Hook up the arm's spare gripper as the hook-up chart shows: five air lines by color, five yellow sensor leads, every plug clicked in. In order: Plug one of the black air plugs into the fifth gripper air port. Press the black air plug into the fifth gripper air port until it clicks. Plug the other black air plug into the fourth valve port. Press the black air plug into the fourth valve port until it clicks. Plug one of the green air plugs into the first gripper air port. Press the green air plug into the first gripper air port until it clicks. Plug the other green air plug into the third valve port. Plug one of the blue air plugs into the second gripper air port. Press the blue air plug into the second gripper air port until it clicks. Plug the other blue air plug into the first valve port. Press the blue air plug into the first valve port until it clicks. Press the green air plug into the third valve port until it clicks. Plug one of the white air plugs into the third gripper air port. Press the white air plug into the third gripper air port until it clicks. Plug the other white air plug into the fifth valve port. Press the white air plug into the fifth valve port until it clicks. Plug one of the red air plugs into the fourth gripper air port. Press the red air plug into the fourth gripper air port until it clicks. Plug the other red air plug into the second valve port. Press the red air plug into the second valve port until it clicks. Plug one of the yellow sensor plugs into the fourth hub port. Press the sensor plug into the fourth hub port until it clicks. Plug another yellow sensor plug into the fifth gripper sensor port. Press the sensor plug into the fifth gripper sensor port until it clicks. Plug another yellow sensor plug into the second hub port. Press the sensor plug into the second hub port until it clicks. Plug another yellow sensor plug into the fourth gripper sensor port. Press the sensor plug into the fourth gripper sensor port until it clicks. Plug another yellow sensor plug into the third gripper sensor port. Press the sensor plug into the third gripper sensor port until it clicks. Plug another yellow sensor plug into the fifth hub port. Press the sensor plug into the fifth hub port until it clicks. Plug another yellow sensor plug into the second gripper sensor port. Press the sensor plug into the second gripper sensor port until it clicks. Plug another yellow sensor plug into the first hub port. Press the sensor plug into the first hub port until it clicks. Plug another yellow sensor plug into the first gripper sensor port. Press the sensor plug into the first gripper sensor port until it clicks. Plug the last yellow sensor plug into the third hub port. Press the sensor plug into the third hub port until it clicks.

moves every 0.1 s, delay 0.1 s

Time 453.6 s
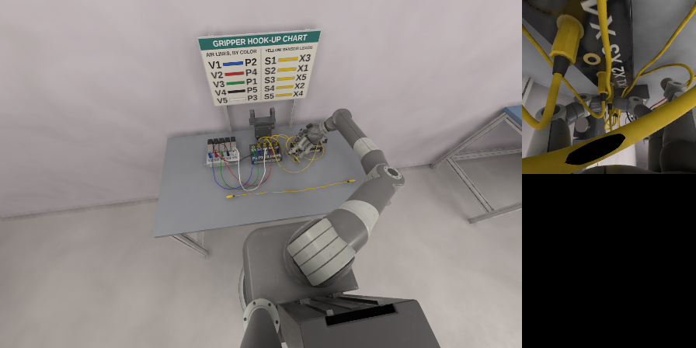C559 R550712432432573509483497401007t500485657i530595676m500515660r470595676e606643329

Rt500494500i500522487m500504499r500521488
Rt500493501i500518488m500505500r500516489
Rt500494501i500514489m500505500r500514489
Ri500507494
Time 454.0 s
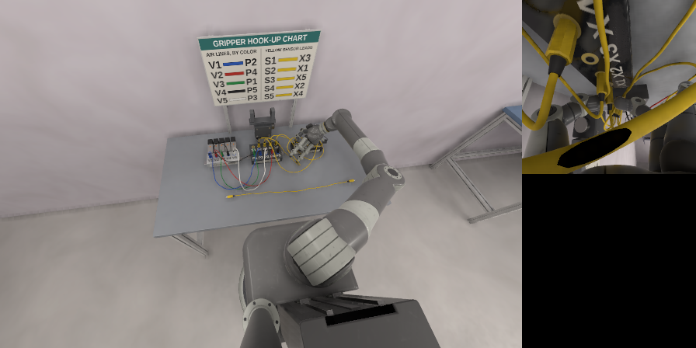C559 R550712432432573509483497401016t500479658i530619662m500519660r470616664e606643329

Rt500499500m500501500
Ri500504496
R500497500i500502498
R499495500
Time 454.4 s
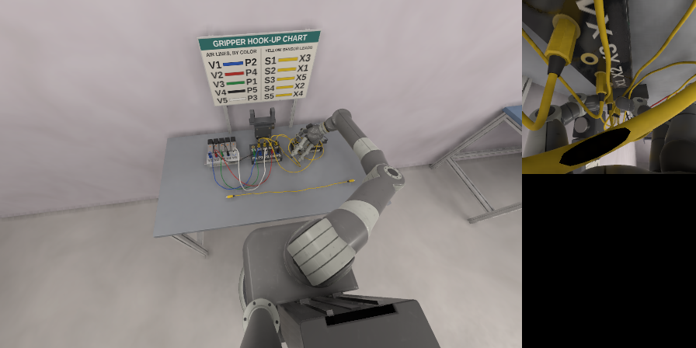C559 R550712432432573509483496401020t500477658i530623658m500521660r470624657e606643329

R499494500i500503497
R499494500
hold
R500499500
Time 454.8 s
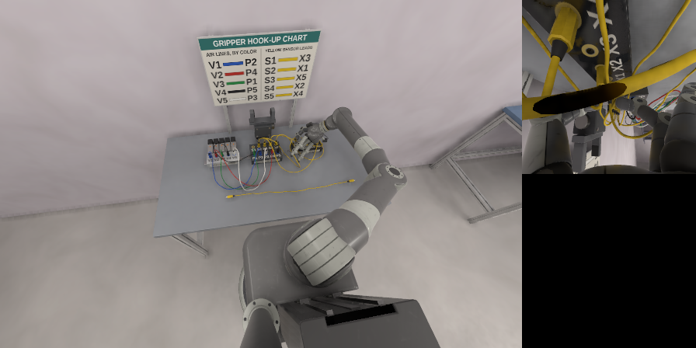C559 R550710432432573509483496401020t500477658i530623659m500521660r470625657e607642329

hold
hold
hold
hold
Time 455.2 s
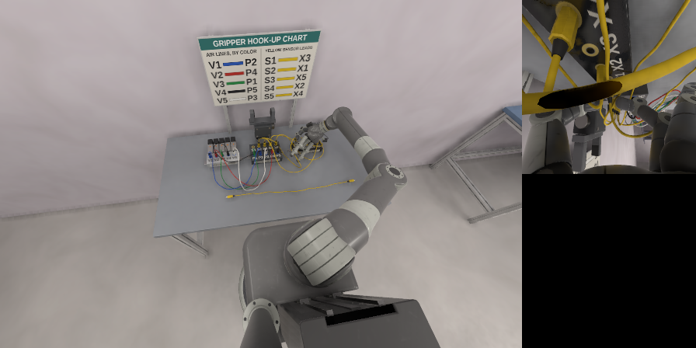C559 R550709432432573509483496401020t500477658i530622659m500521660r470625657e607641329

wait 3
R501500499t500505500i500502498m500495500
R501500498
Rm500495500
Rt500504500m500495500
Rm500495500
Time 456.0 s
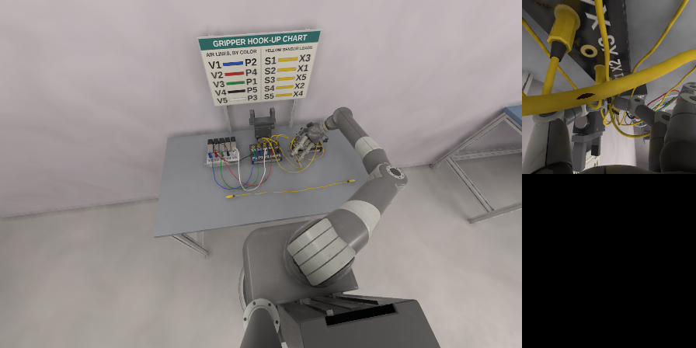C559 R550710431432573509483496401012t500481658i530622660m500516660r470625657e607642328

Rt500504500m500495500
R500501500t500504500m500500499
R500503501t500505499m500501499
R500505501t500502498m500495498r500499501
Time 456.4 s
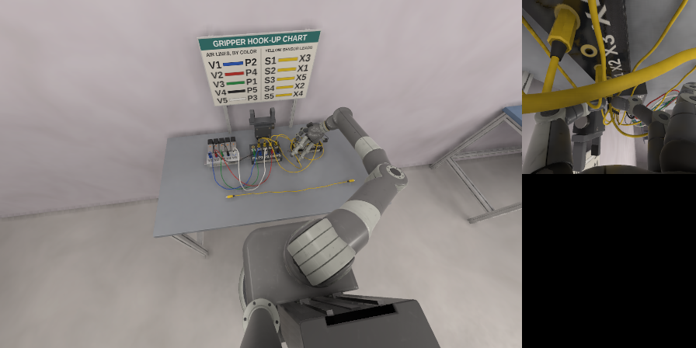C559 R550709431432573509483496401008t500483659i530621660m500514661r470625657e607641329

R500507501t500507495i500500499m500485493r500495505
R500509501t500512491i500497503m500476486r500493506
R500511500t500517489i500494505m500471481r500493506
R500512500i500493505r500492506
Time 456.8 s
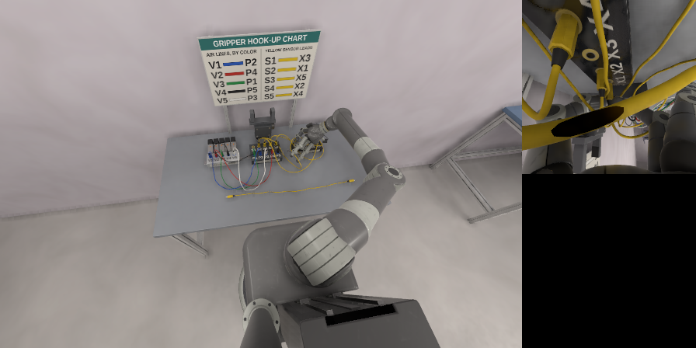C559 R550711432432573509483497401007t500484658i530619662m500514660r470621660e606642330

R500513499i500493505r500492506
Ri500494504r500492506
R499508499i500493505r500492505
R499504499i500493505r500492505
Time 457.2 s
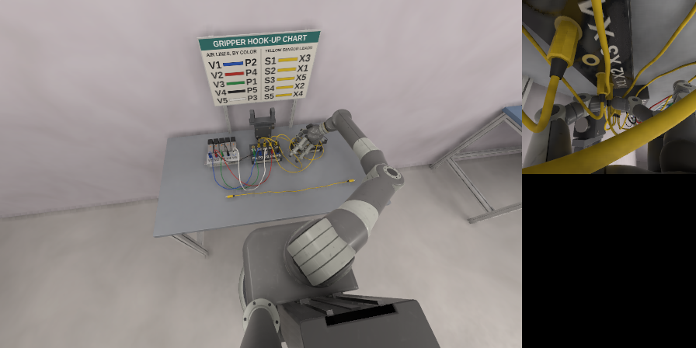C559 R550713433432572510483497401006t500484658i530612668m500513660r470613666e606643330

R499499499r500494504e500503499
R499497499i500500499r500493504e501500499
R499495499m500472481e501498500
Rr500498501
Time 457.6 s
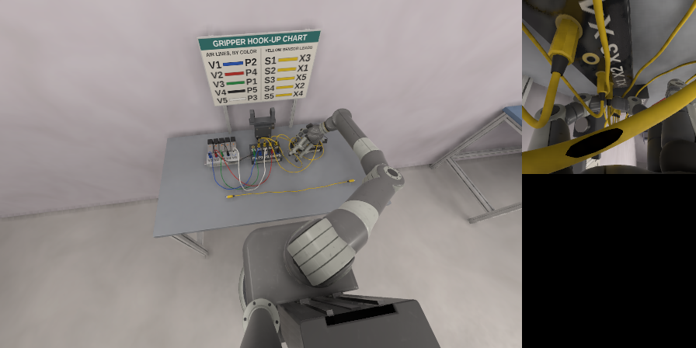C559 R550712432432573509483497401005t500484658i530605672m500513661r470604672e606643329

Rt500519488m500472480r500498501
R500498500m500471480r500498501
hold
Rm500471478
